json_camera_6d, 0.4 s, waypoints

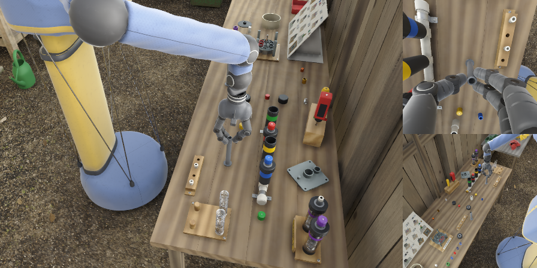R 107 12 1232, -3 71 71, -98 -17 12, 11, tips 0 -17 177, 15 17 178, -15 17 178. Base. Camera 1019, 0 -71 -70
{"arm": {"position": [0.107, 0.012, 1.232], "rotation": [-0.201, 0.687, -0.699, -0.979, -0.166, 0.119], "gripper": 0.011, "thumb": [0.000, -0.017, 0.177], "index": [0.015, 0.017, 0.178], "middle": [-0.015, 0.017, 0.178]}, "base": [0.000, 0.000, 0.000]}

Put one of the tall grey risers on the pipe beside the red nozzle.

{"arm": {"position": [0.107, 0.012, 1.232], "rotation": [-0.210, 0.687, -0.696, -0.977, -0.168, 0.129], "gripper": 0.000, "thumb": [0.000, -0.011, 0.175], "index": [0.015, 0.012, 0.177], "middle": [-0.015, 0.011, 0.177]}, "base": [0.000, 0.000, 0.000]}
